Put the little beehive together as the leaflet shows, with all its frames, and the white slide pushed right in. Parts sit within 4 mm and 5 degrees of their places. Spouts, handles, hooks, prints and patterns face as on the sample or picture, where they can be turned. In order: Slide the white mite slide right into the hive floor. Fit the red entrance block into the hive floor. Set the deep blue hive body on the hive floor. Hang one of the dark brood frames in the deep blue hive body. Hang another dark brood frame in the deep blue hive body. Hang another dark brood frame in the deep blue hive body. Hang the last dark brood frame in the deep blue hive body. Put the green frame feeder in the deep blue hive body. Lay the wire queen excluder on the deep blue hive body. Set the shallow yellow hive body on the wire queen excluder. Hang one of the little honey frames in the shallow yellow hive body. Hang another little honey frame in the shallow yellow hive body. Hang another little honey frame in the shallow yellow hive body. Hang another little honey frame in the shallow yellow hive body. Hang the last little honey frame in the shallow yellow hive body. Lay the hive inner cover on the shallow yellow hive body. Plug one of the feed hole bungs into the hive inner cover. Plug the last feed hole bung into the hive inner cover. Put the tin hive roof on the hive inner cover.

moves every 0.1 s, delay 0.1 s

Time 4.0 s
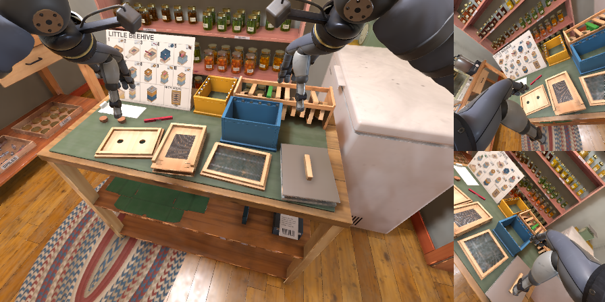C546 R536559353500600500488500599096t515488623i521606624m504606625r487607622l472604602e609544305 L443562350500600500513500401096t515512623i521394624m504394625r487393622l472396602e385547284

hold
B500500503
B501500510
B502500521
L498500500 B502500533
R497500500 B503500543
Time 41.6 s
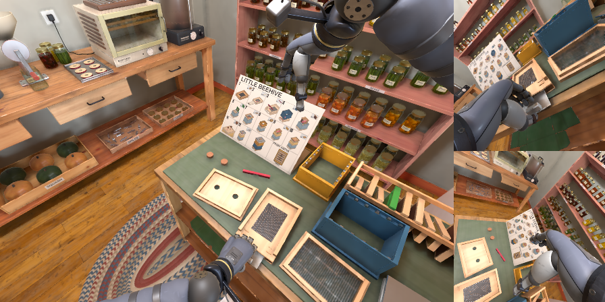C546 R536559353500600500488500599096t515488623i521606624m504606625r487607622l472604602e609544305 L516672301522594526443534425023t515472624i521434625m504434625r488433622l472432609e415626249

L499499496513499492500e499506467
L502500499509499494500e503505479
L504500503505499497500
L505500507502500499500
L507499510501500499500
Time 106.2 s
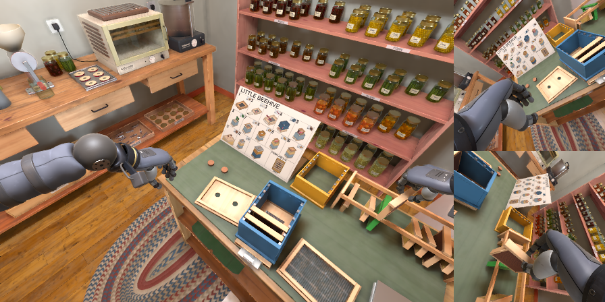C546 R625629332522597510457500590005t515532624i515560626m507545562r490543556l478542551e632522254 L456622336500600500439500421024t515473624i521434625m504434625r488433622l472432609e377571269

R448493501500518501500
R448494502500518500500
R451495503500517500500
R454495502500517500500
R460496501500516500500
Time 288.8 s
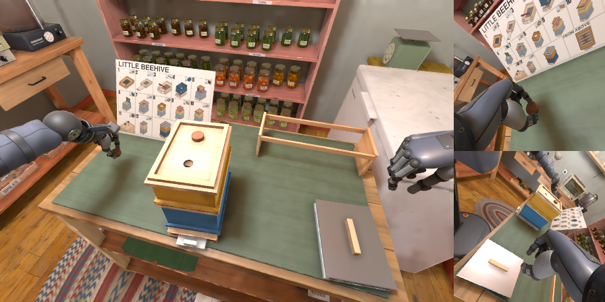C546 R589586309500600500402500519009t515530625i515565625m506543574r490540566l479539560e636577244 L409622368500600501507501400014t515473624i516433625m507456564r490459557l479459552e376564271

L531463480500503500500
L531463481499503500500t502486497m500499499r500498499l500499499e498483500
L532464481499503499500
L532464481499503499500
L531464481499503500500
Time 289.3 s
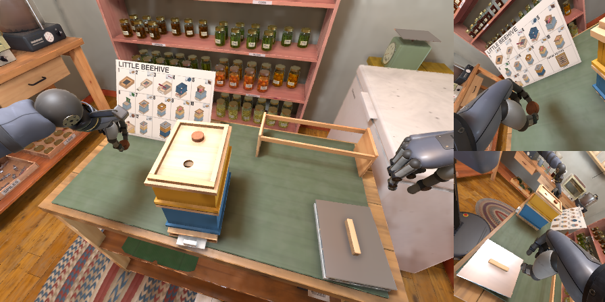C546 R589587309500600500402500519009t515530625i515565625m506543574r490540566l479539560e636577244 L425604358500600501502501400015t516473624i516433625m507455562r490457556l478458551e375558270

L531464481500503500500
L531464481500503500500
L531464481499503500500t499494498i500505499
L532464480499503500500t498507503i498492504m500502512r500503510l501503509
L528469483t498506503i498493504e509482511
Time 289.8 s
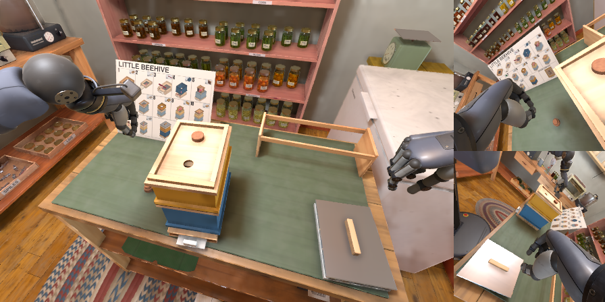C546 R589587309500600500402500519009t515530625i515565625m506543574r490540566l479539560e636577244 L444582346500600501496501400000t516460622i516444623m507456565r490458558l478459553e378549275

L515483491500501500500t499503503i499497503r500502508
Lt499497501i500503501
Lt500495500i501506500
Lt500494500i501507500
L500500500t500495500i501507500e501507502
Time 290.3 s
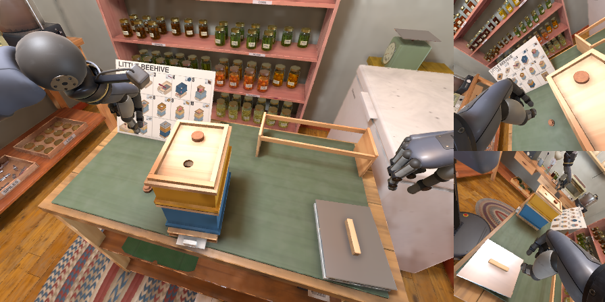C546 R589586309500600500402500519009t515530625i515565625m506543574r490540566l479539560e636577243 L448578344500600501495501400000t515460625i516444626m507457574r490460566l479461559e380546276

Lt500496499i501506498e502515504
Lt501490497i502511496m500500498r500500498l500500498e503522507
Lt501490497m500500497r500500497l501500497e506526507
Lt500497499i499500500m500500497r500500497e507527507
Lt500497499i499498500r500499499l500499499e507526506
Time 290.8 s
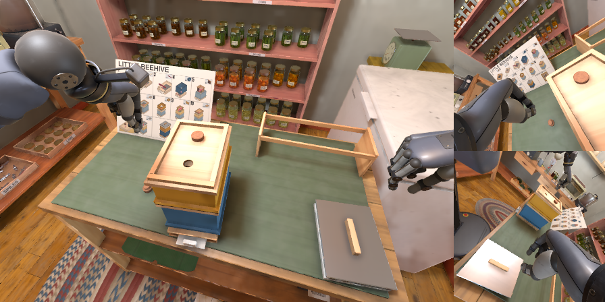C546 R589586309500600500402500519009t515530625i515565625m506543574r490540566l479539560e636576244 L448577344500600501495501400000t515460625i517451625m507457572r490460563l479461557e381555279

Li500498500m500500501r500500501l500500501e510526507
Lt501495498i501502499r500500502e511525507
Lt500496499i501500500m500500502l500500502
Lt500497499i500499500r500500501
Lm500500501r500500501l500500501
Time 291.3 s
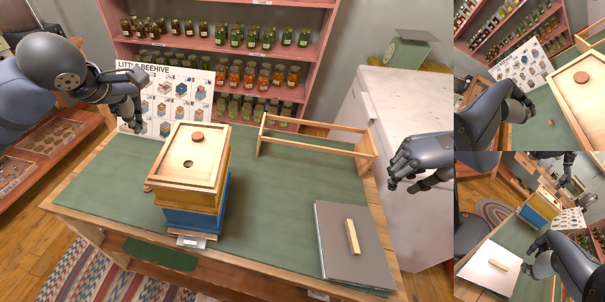C546 R589587309500600500402500519009t515530625i515565625m506543574r490540566l479539560e636577243 L448578344500600501495501400000t514461625i517450625m507457573r490460565l479461559e385567282

Lr500500501
Lm500500501
hold
L500501500500500501500i500498500
L498505500500503503500t500503500i499492502
L497510500501506506500t500514500i498480503
L496517501501509510500t500521500i498476501
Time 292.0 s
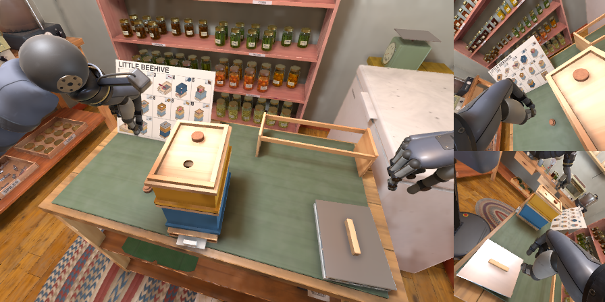C546 R589587309500600500402500519009t515530625i515565625m506543574r490540566l479539560e636577243 L447580344495600501491501400000t514465625i517443627m507457574r490460565l479461559e385567281

L495521502502511512500t500517499i498479499
L494523502503512512500i499487498
L494523501503512513500i500496498
L494523500504512513500
L494523501504512512500
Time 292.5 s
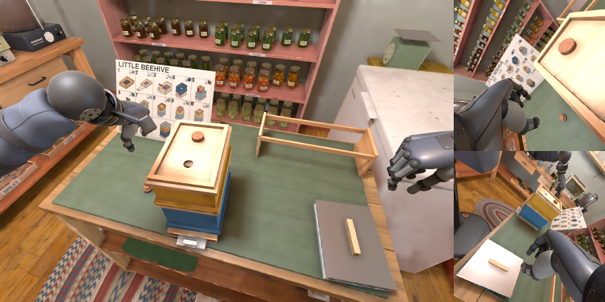C546 R589587309500600500402500519009t515530625i515565625m506543574r490540566l479539560e636577243 L443591345474596508471501404027t514482624i515424626m507457574r490460565l479461559e383570279

L494524501505512512500t501499500i500501500
L494526501506513512500
L494528500506513512500
L493530500506512511500
L493533500507512511500
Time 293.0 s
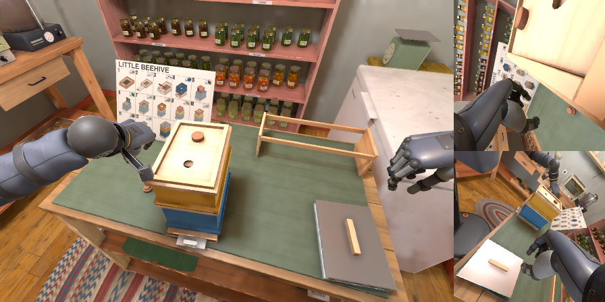C546 R589587309500600500402500519009t515530625i515565625m506543574r490540566l479539560e636577243 L439607347456585528447500415025t515481624i515425625m507457574r490460565l479461559e379576271

L493536500508512511500
L493542501508512510500
L492547501508512509500
L493550500508511508500
L494549500507509507500e500517485
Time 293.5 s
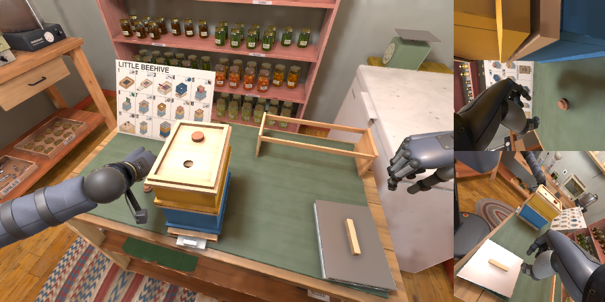C546 R589587309500600500402500519009t515530625i515565625m506543574r490540566l479539560e636577243 L435630348450571550430500429025t515481624i515425625m507457574r490460566l479461559e377584261

L495541500506507505500e501513490
L497528500505505503500
L498514499502503502500
L499504500
hold
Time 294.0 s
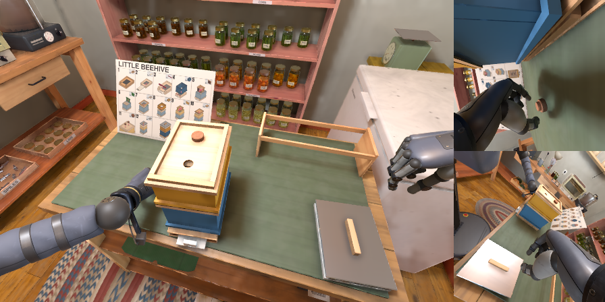C546 R589586309500600500402500519009t515530625i515565625m506543574r490540566l479539560e636577244 L433643348450564558424500435025t515481624i515425625m507457574r490460566l479461559e377589258

hold
L501506500
L501513500
L501515500
L502513499500499499500
L501508499
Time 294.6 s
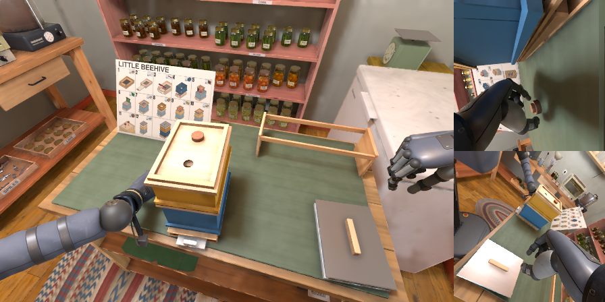C546 R589586309500600500402500519009t515530625i515565625m506543574r490540566l479539560e636577244 L434648348450564558424500435025t515481624i515425625m507457574r490460566l479461559e379592258

hold
hold
L499501500500501500500t500497501i500504500
Lt500496501i500505500
Li500505500
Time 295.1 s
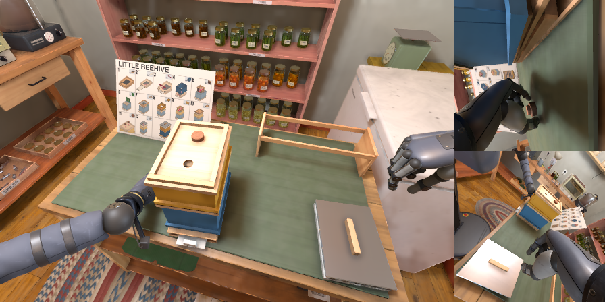C546 R589586309500600500402500519009t515530625i515565625m506543574r490540566l479539560e636577244 L434649348450564558424500435022t514479625i515427626m507457574r490460566l479461559e379592257

Lt501494500i500506500
Lt501493500i500506500
Li500506500
L499499500t501497499i500504499
L499496501t502493498i502508498m500500499r500500499l500500499
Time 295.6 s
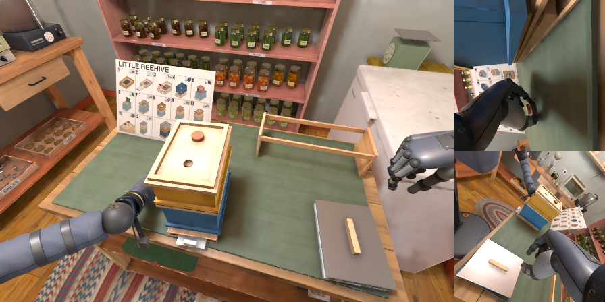C546 R589586309500600500402500519009t515530625i515565625m506543574r490540566l479539560e636577244 L433649348450564558424500435016t514475625i514431626m507457574r490460566l479461559e379592257

L499493501497500498500t502490497i502510497m500500497r500500497l501500497
L500492501494500495500t500493499i501506499
L500493501491501492500t500495499i500505499m500500497r500500497l501500497
L499495502488501490500m500500497r500499498l500499498
L497496503487500489500m500500497r500499498
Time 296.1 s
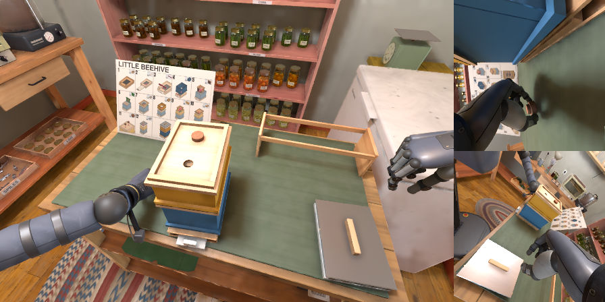C546 R589586309500600500402500519009t515530625i515565625m506543574r490540566l479539560e636577244 L433647348457574551424500436015t515475625i515432626m507457570r490460562l479461556e377588258

L498497502486500488500t500494499
L498498501486500488500t500495499
L498497502487500489500
L498498502486500489500
L498498502486500488500
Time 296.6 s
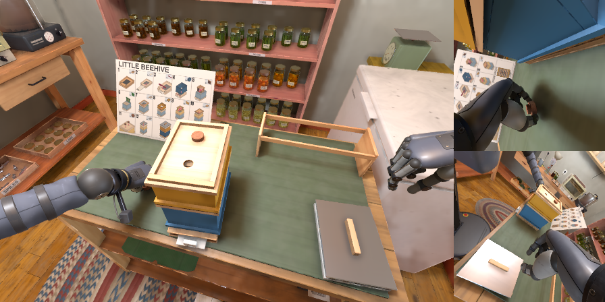C546 R589586309500600500402500519009t515530625i515565625m506543574r490540566l479539560e636577244 L433646348475592530424500436016t515475625i515432626m507457568r490459561l479460555e375579262

L498499502486499488500
L498499502486499488500e502490509
L499499502486500488500
L499499502487500489500
L499500502487500489500
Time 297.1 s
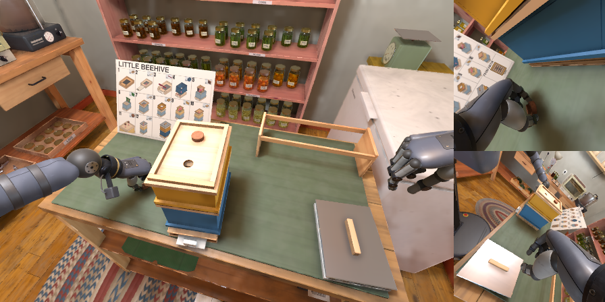C546 R589586309500600500402500519009t515530625i515565625m506543574r490540566l479539560e636577244 L433645349496600505424500435016t515475625i515432626m507457568r490459561l479460555e376573267

L498501502486500488500
L499501502486500488500
L498501503487500488500
L498502502487500489500
L498502502486500489500
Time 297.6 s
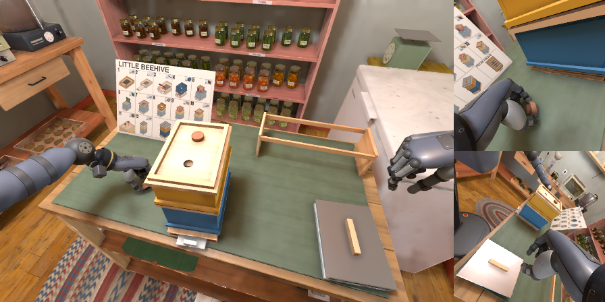C546 R589586309500600500402500519009t515530625i515565625m506543574r490540566l479539560e636577244 L432646349520595478424501435016t515475625i515432626m507457568r490459561l479460555e382579273

L499503502486500489500t499495499
L499503502487500489500
L498503502487500489500
L498503502487500489500
L499503502489500491500
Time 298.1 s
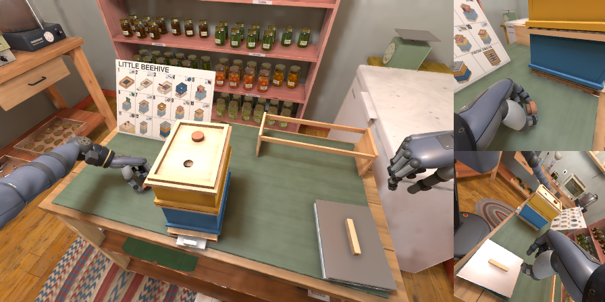C546 R589586309500600500402500519009t515530625i515565625m506543574r490540566l479539560e636577244 L432647349538582457424501435015t514475624i515432626m507457568r490459561l479460555e391584281

L499502501492500494500t501495499
L499501500
hold
L500500500500500500500
hold
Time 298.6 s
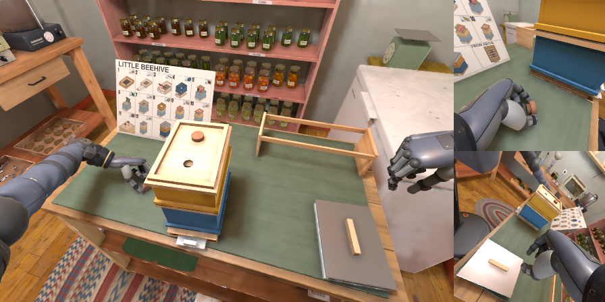C546 R589586309500600500402500519009t515530625i515565625m506543574r490540566l479539560e636577244 L432647350544574450424501435015t514474624i515432626m507457568r490459561l479460555e400586287

hold
Lt500497499i500504499
Lt500499500i500501500
Lt500501500i500499500
Lt500502500i500498500
Lt500503500i500497500
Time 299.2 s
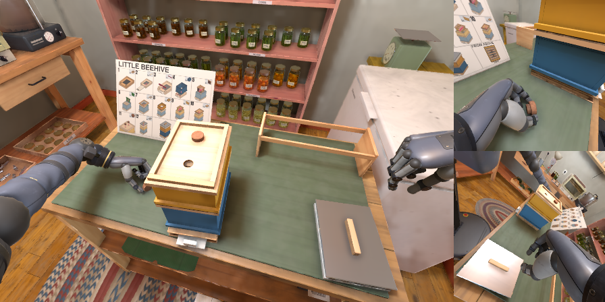C546 R589586309500600500402500519009t515530625i515565625m506543574r490540566l479539560e636577244 L432647350544574450424501435017t514476624i515431626m507457568r490459561l479460555e400586287

Lt500504500i500496500
Lt501504500i500496500m500500502r500500502l500500502
Lt501502500m500500504r500501503l500501503
Lm499500505
Lr500500502l500501502
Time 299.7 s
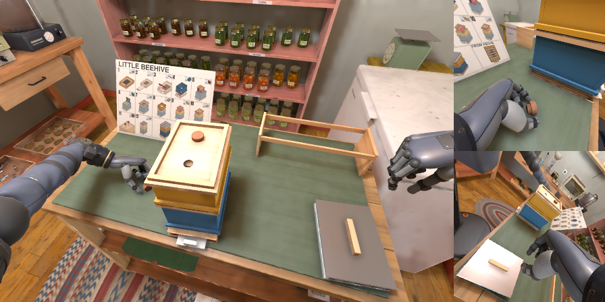C546 R589586309500600500402500519009t515530625i515565625m506543574r490540566l479539560e636577244 L432647350544574450424501435024t514480624i515426626m507457572r490460563l479461557e400586287

Lm500500502r500500502l500500502
hold
Lr500500502
L500499499503501503500
L501499499506502506500
L501499499509501509500e478490487
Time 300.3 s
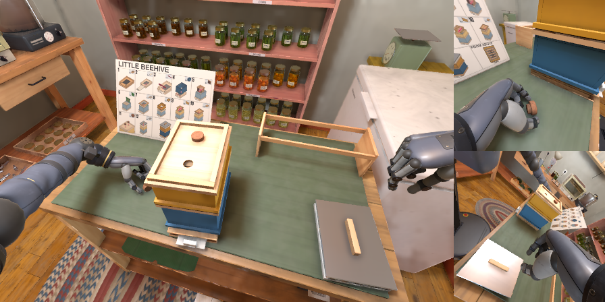C546 R589586309500600500402500519009t515530625i515565625m506543574r490540566l479539560e636577243 L432647349540578453423500436024t514480624i515426626m507457574r490460566l479461559e397585285

L501498498512500511500
L502497497514500511500
L502498497514500511500
L502498498514500511500
L502499498514500511500
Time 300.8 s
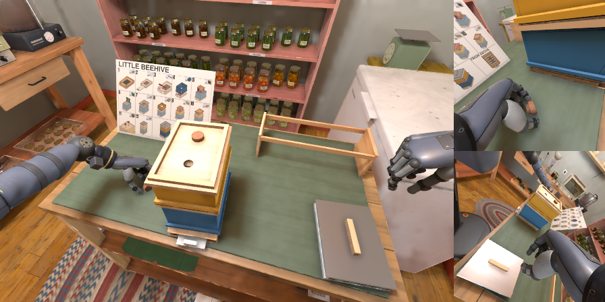C546 R589587309500600500402500519009t515530625i515565625m506543574r490540566l479539560e636577244 L432647349521594474423499436024t514480624i515426626m507457574r490460566l479461559e384579276

L502499497514500511500
L502499497514500511500e487487489
L502499497514500511500
L502500497514500512500
L503500497514500512500
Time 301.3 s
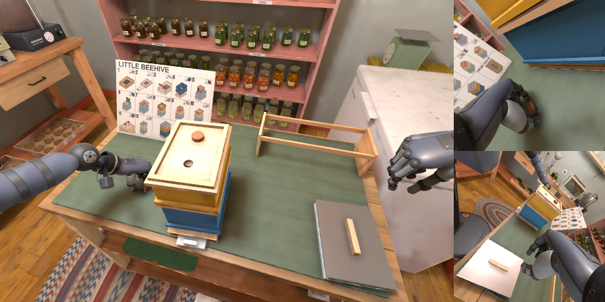C546 R589586309500600500402500519009t515530625i515565625m506543574r490540566l479539560e636577244 L433647349499600500423499436024t514480624i515426626m507457574r490460566l479461559e377573269

L503500497514500511500
L502500497514500511500
L501501498514500511500
L502502498514500512500
L502501498514500512500
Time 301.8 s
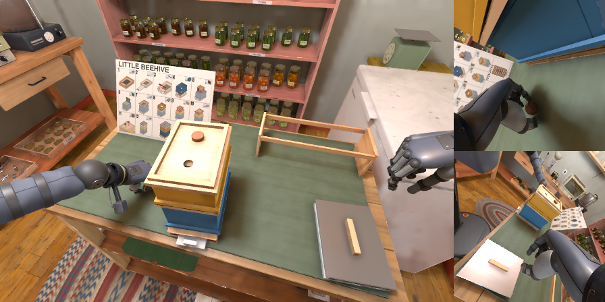C546 R589586309500600500402500519009t515530625i515565625m506543574r490540566l479539560e636577244 L433647348480595523423500436024t514480624i515426626m507457574r490460566l479461559e375572266

L502501498515500512500
L501502498515500512500
L501502498514500512500
L501501499514500512500
L502501499515500511500
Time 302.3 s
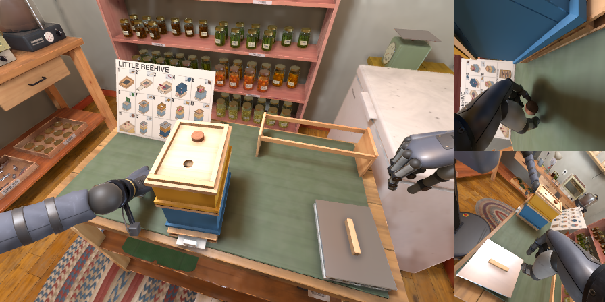C546 R589586309500600500402500519009t515530625i515565625m506543574r490540566l479539560e636577244 L434647348459577548423499436024t514480624i515426626m507457574r490460566l479461559e376583261

L502502498514500511500
L501502499511500510500
L500501499508500507500e503507499
L500501500505500503500
hold
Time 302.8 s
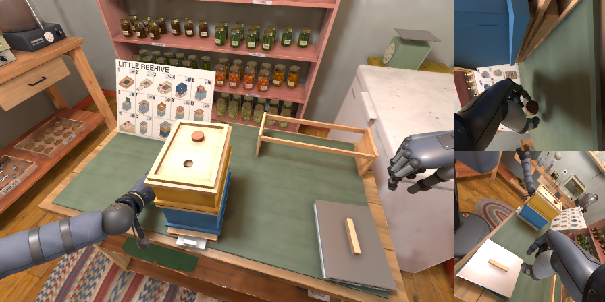C546 R589586309500600500402500519009t515530625i515565625m506543574r490540566l479539560e636577244 L434647348449561561424500436024t514480624i515426626m507457574r490460566l479461559e378589259

L500500500
hold
Lt500496500i500505500
Lt500495500i500506500
L500500499t500495500i500506500
Lt500496500i500506500
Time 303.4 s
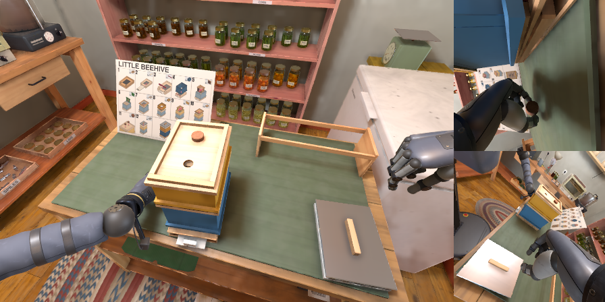C546 R589586309500600500402500519009t515530625i515565625m506543574r490540566l479539560e636577244 L434647348449560561424500436018t515476624i515430626m507457574r490460566l479461559e379590259

Lt500496500i500507500
Lt501497499i501504499
Lt501493498i501508497m500500499r500500498l500500499
Lt501489497i502510496m500500497r500500497l501500497
Li501509498
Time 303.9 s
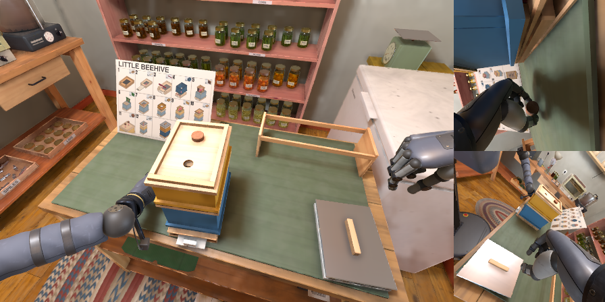C546 R589586309500600500402500519009t515530625i515565625m506543574r490540566l479539560e636577244 L434647348449560561424500436015t515475624i515434625m507457572r490460565l479461558e379590259

Li501509498m500500497r500500497l501499497
Lm500500497r500500497
Lm500500497l500500498
L500498500i502510498m500500497r500500497l500500498
L500487500
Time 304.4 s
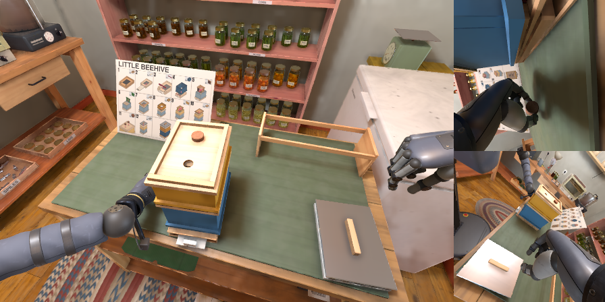C546 R589586309500600500402500519009t515530625i515565625m506543574r490540566l479539560e636577244 L434647348449560561424500436014t515474624i515433625m507457568r491460560l479460554e379589259

L501474500m500500497r499500497l500499498
L503460499498500499500
L505451497495500497500
L508447496493499495500m500499498r500499499l500499498e491470508
L509446496493499494500
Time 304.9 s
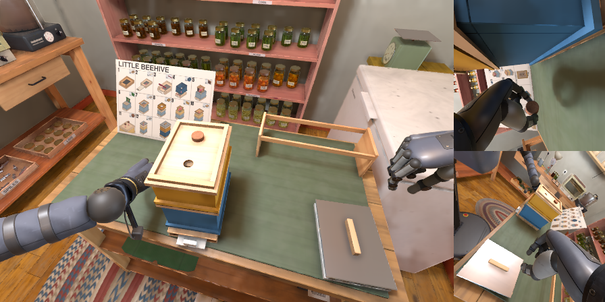C546 R589586309500600500402500519009t515530625i515565625m506543574r490540566l479539560e636577244 L436628347451565558424500436014t515474624i516433626m507457565r490460558l478459552e375582260

L509447496492499494500
L509447496492499494500m500499499r500499499
L509447496492499493500
L509447496492499493500
L511449495490499492500r500498499e504473514
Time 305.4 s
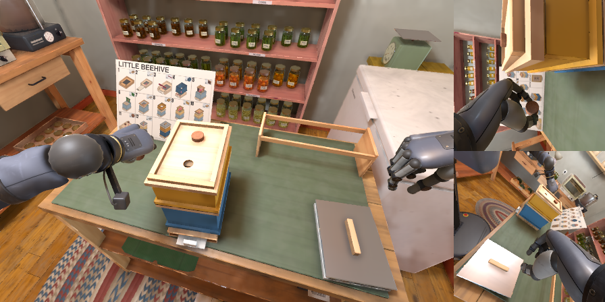C546 R589587309500600500402500519009t515530625i515565625m506543574r490540566l479539560e636577244 L441596344459579546425500434015t515474624i516433626m507455562r490459556l478458551e374565266

L514453494488498491500e506474516
L515461493487498489500e508480515
L516472493486498488500e506486512
L516481493486498488500
L516486493486498488500
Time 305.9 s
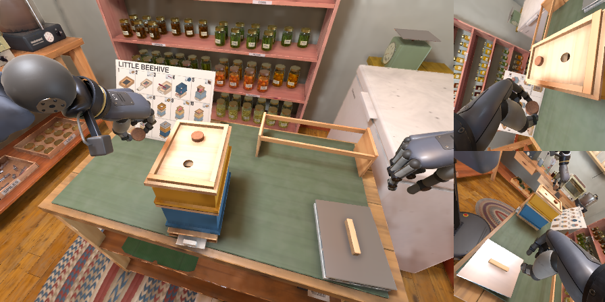C546 R589587309500600500402500519009t515530625i515565625m506543574r490540566l479539560e636577244 L450578339476594524427499432015t515474624i516433626m507455562r490457556l478458551e377555274

L516491493486499487500
L516495493487499487500
L515498493487498488500
L515499493486498488500
L515500493486498487500
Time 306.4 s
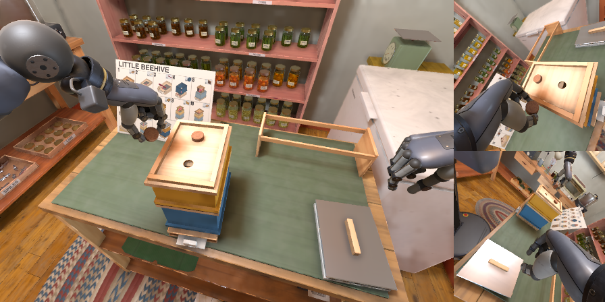C546 R589586309500600500402500519009t515530625i515565625m506543574r490540566l479539560e636577244 L459575335497600501429499430015t515474624i516433626m507455562r490457556l478458551e380555278

L516502493487498487500
L516504493487498487500
L515506493487498487500
L515508493487498487500
L516509493488498487500
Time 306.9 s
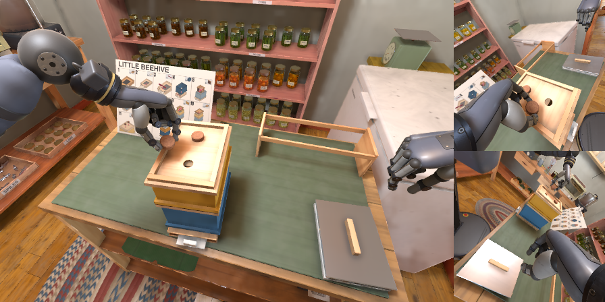C546 R589586309500600500402500519009t515530625i515565625m506543574r490540566l479539560e636577244 L470577330524594475431498427015t515474624i516433626m507455562r490457556l478458551e382562280

L516511492488499487500t502490498
L515512492488499488500
L512510494490498490500
L508508496493499493500
L504504498497500496500
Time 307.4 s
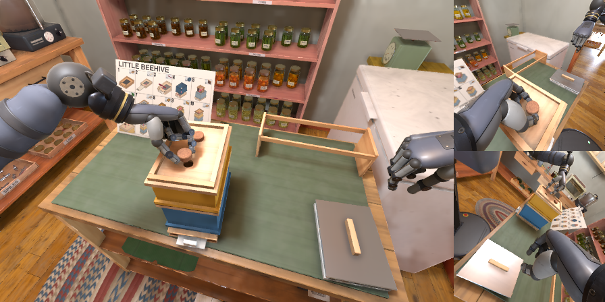C546 R589586309500600500402500519009t515530625i515565625m506543574r490540566l479539560e636577243 L477582326542581459433498426015t516474624i516433626m507455562r490457556l478458551e383569279

L501501499
hold
hold
L499506501
L499512502
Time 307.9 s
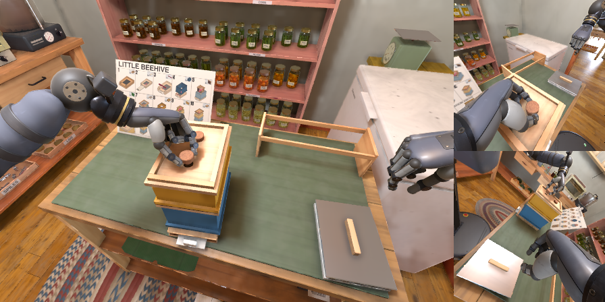C546 R589586309500600500402500519009t515530625i515565625m506543574r490540566l479539560e636577244 L478583326544580458432498426015t516474624i516433626m507455562r490457556l478458551e383571279

L500513501
L500510500e499502498
L500508499e498499498
L500507499499500501500
hold
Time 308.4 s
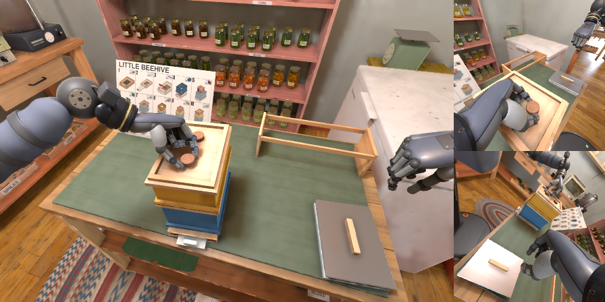C546 R589587309500600500402500519009t515530625i515565625m506543574r490540566l479539560e636577244 L478586327545579459433499426015t517475624i516434625m507455562r490457556l478458551e383572278

Lt499490498
Lt499493498i500507498
L500503499t500497500i500502500
L500500499t500501500i500499500
L500499499t500502500i500498500
Lt500503500i500497500
